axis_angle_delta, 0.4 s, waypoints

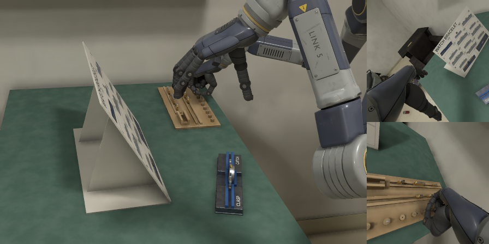R 539 -390 27, -1 -3 -100, 95 -31 0, 0, tips 18 39 106, 20 51 107, 7 43 69, -10 40 61, -21 40 55. L 437 320 342, 0 0 -100, -100 0 0, 96, tips 15 12 123, 21 -106 124, 4 -106 125, -13 -107 122, -28 -104 102. Base. Camera 370 1132 676, 13 -89 -44, -99 -16 3

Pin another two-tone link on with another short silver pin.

right position: -0.1 0.6 3.3; rotation: -0.13 -0.14 0.98 0.6; thumb: 0.0 0.4 -0.2; index: 0.1 -0.3 -0.2; middle: 0.0 0.1 -0.3; ring: 0.0 0.1 -0.2; little: 0.0 0.1 -0.2
left position: 0.0 0.0 0.0
base: 0.0 0.0 0.0
